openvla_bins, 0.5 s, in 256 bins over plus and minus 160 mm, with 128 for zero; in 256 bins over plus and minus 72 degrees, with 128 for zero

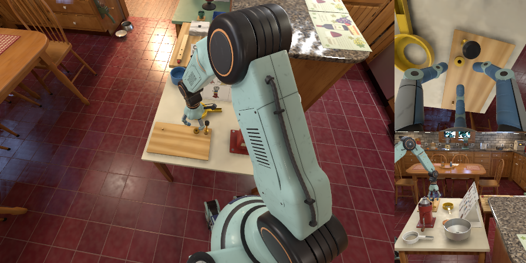R -6 -44 807, 8 49 87, -43 80 -42, 55, tips 0 -36 146, 31 18 146, -30 18 146. Base. Camera 795, 0 -47 -88

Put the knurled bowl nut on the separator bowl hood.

128 143 155 127 126 123 100 128 128 128 128 128 128 128 128 128 128 128 128
